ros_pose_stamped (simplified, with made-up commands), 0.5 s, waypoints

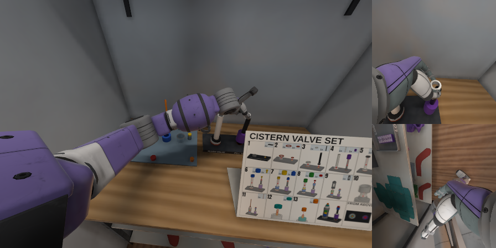R 140 -107 677, 11 99 -13, 17 -14 -97, 96, tips 15 -12 123, 21 106 124, 4 106 125, -13 107 122. L 702 98 1028, 46 -57 -69, -79 -62 -1, 15, tips 15 -25 124, 15 -67 126, 7 -44 64, -10 -42 57. Base. Head 35 37. Camera 154 50 1337, 65 45 -61, 57 -82 0
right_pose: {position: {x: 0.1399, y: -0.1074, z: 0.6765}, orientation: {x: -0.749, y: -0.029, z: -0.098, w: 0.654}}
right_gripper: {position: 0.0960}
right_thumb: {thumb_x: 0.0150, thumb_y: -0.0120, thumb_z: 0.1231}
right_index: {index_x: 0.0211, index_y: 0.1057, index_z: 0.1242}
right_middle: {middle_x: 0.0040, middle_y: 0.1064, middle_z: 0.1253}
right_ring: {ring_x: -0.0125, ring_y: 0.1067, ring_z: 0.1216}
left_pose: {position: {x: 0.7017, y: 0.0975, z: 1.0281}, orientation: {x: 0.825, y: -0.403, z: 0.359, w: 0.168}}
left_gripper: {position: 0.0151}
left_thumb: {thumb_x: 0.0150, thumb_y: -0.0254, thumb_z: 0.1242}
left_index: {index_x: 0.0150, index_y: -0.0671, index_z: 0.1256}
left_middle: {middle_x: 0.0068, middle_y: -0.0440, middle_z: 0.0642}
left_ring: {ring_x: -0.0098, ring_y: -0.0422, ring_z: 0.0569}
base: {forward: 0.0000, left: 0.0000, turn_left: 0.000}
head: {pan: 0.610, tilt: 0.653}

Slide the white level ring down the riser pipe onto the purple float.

right_pose: {position: {x: 0.1401, y: -0.1072, z: 0.6766}, orientation: {x: -0.749, y: -0.030, z: -0.098, w: 0.654}}
right_thumb: {thumb_x: 0.0149, thumb_y: -0.0120, thumb_z: 0.1231}
right_index: {index_x: 0.0211, index_y: 0.1056, index_z: 0.1243}
right_middle: {middle_x: 0.0039, middle_y: 0.1063, middle_z: 0.1253}
right_ring: {ring_x: -0.0126, ring_y: 0.1067, ring_z: 0.1216}
left_pose: {position: {x: 0.7070, y: 0.0903, z: 1.0252}, orientation: {x: 0.814, y: -0.395, z: 0.385, w: 0.180}}
left_gripper: {position: 0.0004}
left_thumb: {thumb_x: 0.0153, thumb_y: -0.0343, thumb_z: 0.1224}
left_index: {index_x: 0.0162, index_y: -0.0582, index_z: 0.1237}
left_middle: {middle_x: 0.0068, middle_y: -0.0440, middle_z: 0.0641}
base: {forward: 0.0001, left: -0.0001, turn_left: 0.000}
